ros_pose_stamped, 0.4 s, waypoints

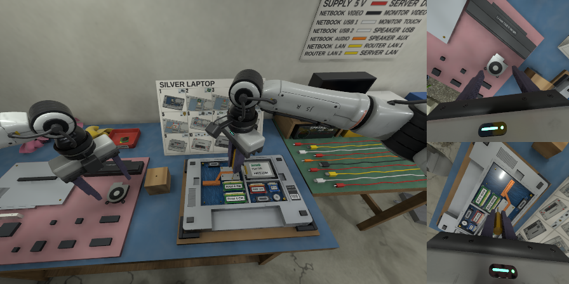R 447 -67 932, 0 0 -100, 87 49 0, 17. L 404 318 890, 0 0 -100, 75 -67 0, 82. Base. Head 0 45. Camera 151 0 1335, 71 0 -71, 0 -100 0
right_pose: {position: {x: 0.4469, y: -0.0671, z: 0.9316}, orientation: {x: 0.505, y: 0.863, z: -0.001, w: 0.001}}
right_gripper: {position: 0.0170}
left_pose: {position: {x: 0.4039, y: 0.3181, z: 0.8897}, orientation: {x: 0.913, y: 0.409, z: 0.002, w: 0.001}}
left_gripper: {position: 0.0822}
base: {forward: 0.0000, left: 0.0000, turn_left: 0.000}
head: {pan: -0.001, tilt: 0.785}

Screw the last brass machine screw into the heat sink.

right_pose: {position: {x: 0.4467, y: -0.0684, z: 0.9317}, orientation: {x: 0.049, y: 0.999, z: -0.001, w: 0.000}}
right_gripper: {position: 0.0000}
left_pose: {position: {x: 0.4039, y: 0.3182, z: 0.8893}, orientation: {x: 0.913, y: 0.409, z: 0.001, w: 0.001}}
